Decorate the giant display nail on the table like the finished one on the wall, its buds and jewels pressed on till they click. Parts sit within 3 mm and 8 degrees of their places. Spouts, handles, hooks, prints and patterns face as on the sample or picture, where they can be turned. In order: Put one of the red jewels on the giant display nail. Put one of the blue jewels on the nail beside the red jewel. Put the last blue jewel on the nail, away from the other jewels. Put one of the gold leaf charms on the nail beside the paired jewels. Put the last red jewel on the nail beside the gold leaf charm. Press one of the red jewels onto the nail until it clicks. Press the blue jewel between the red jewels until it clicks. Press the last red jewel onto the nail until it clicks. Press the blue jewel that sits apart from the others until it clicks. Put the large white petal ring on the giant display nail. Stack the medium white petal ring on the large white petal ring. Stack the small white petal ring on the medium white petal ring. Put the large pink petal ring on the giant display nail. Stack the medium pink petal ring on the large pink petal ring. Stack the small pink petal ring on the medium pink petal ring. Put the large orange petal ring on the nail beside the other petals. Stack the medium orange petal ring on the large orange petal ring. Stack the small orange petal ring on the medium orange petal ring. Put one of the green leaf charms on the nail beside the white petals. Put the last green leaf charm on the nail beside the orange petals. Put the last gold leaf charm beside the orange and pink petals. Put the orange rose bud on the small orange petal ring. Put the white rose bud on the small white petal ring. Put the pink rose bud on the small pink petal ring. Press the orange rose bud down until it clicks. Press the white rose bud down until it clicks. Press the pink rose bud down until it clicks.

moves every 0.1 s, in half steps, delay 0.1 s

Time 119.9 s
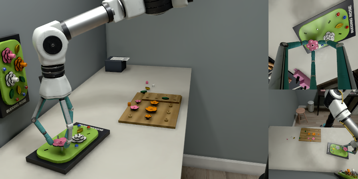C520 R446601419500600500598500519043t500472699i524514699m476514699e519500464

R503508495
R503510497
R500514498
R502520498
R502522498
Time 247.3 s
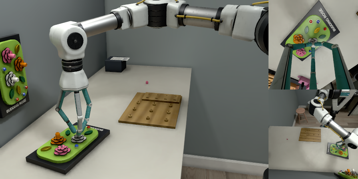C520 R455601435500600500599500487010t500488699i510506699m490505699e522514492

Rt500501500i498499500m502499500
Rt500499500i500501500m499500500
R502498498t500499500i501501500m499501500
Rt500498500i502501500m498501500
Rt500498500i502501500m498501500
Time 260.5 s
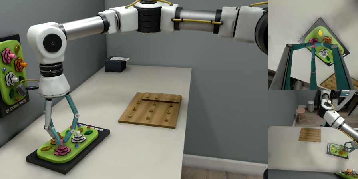C520 R446599418500600500520500598010t500488699i510506699m491505699e514517475

R506508499
R506510499
R504510499
R502508498
R502506498
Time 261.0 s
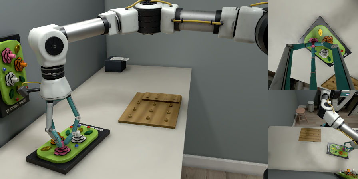C520 R446601418500600500521500598010t500488699i510506699m491505699e514517475

R502504498t500504499i493497498m506496498
Rt500501499i498499499m502499499
Rt500499500i501500500m499500500
Rt500499500i501501500m499501500
Rt500498500i501501500m498501500
Rt500498500i502501500m498501500
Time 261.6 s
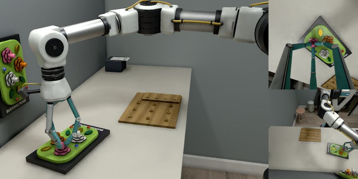C520 R446602418500600500521500598013t500487699i512506700m490506700e514518475

Rt500496500i503502500m496502500
Rt500497500m496502500
hold
hold
hold
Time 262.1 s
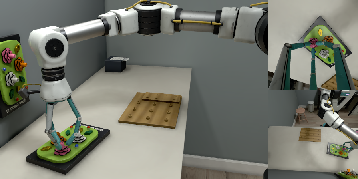C520 R446602418500600500521500598022t500483699i515508700m485509700e514518475

hold
R500496498
R498496498t500502501i497499500m503499500
Rt500504501i495498500m504497500
Rt500504500i495497500m504497500
Rt500502499i498499499m501499499
Rt500506498i494496498m506497498
hold
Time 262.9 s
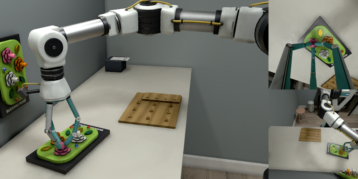C520 R446602418500600500521500598013t500487699i511506699m488506699e514518475

hold
R501498496500496500500t500503499i495497498
R500498498500492500500
R502498498500488500500
R502498498500488500500i496498499m504498499
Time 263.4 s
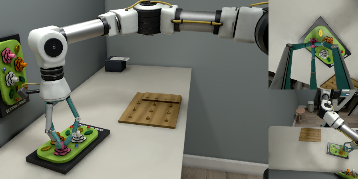C520 R446602418500600500518500598011t500488699i510506699m490506699e514518475

Rt500501500i499499500m501499500
Rt500499500i501500500m499500500
Ri501501500m499501500
Rt500498500i502501500m498501500
Rt500497500i502501500m498501500
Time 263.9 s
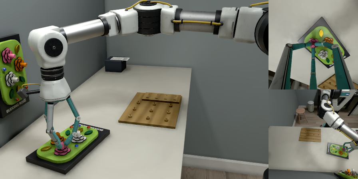C520 R446602418500600500514500599014t500487699i511507700m488507699e514518475

Rt500497500i504502500m497502500
Rt500497500
hold
hold
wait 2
R502480498
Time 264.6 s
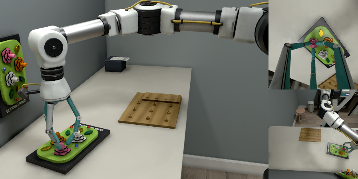C520 R446602418500600500514500599022t500482699i515509700m485509699e514518475

R500464500500502500500
R496452511500512502500
R489454522500526502500
R484466535500538500500
R481480541500546500500
